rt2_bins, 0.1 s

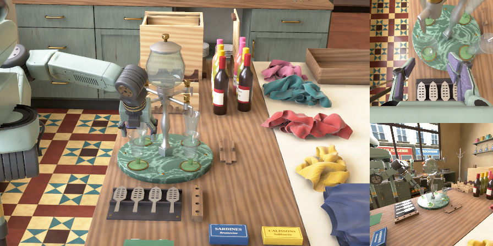R 488 340 162, 1 52 -85, 100 -3 -1, 74. Base. Camera 631 -1104 858, 0 91 -42, 100 1 2

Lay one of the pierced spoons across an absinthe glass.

0 138 111 129 111 128 129 182 128 128 128
